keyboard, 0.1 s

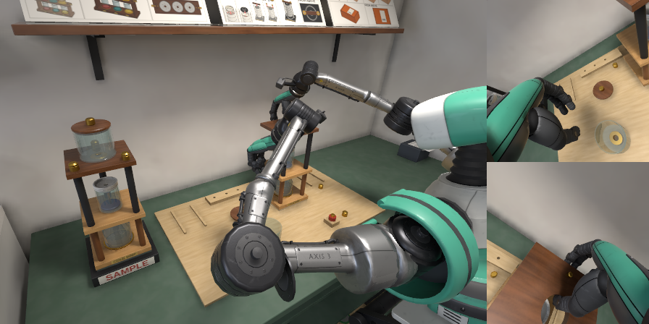R 149 344 985, 2 100 -1, -53 2 85, 47, tips 15 16 125, 24 78 125, 7 78 125, -10 43 56, -22 41 51. L 73 377 658, 0 100 0, 67 0 -74, 27, tips 15 -26 125, 24 -68 126, 6 -68 126, -10 -40 66, -21 -39 59. Base. Camera 660, 1 46 89, 100 -2 0

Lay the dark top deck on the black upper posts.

R> d1 f1 x14
